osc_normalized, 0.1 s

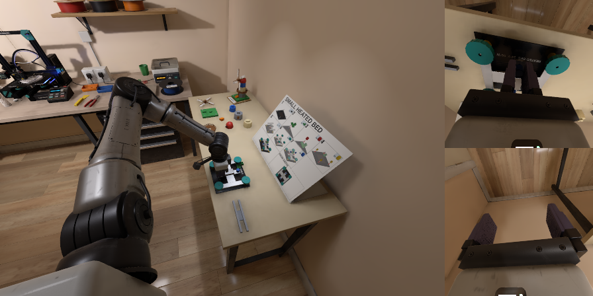R 351 -121 937, 0 0 -100, -1 100 0, 94. L 310 527 846, 1 -1 -100, 6 100 -1, 15. Base. Head 73 45. Camera 184 78 1462, 21 68 -70, 96 -29 0

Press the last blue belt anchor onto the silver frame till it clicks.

[0.000, 0.000, 0.000, 0.000, 0.000, 0.000, -1.00, 0.000, 0.001, -0.011, 0.000, 0.000, 0.000, 1.00, 0.000, 0.000, 0.000, 0.000, 0.000]
